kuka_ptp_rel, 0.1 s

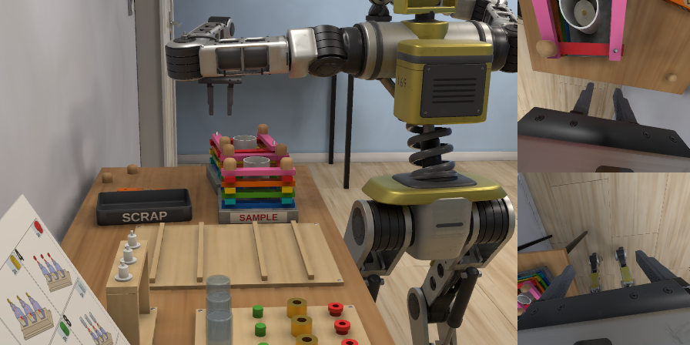R joints 104 20 -86 98 -76 97 -101, 403 -31 243, 0 0 -100, 0 -100 0, 110. L joints 51 84 -43 112 89 -98 -163, 359 406 157, 0 0 -100, 18 98 0, 36. Torso joints 376. Base. Camera -1421 656 509, 94 -19 -28, -19 -98 1

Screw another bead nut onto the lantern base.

R: PTP_REL {A1 -0.01, A2 -0.01, A3 -0.01, A4 -0.05, A5 -0.01, A6 0.00, A7 -0.04}
L: PTP_REL {A1 -0.08, A2 -0.11, A3 0.10, A4 -0.07, A5 -0.06, A6 -0.08, A7 5.48}
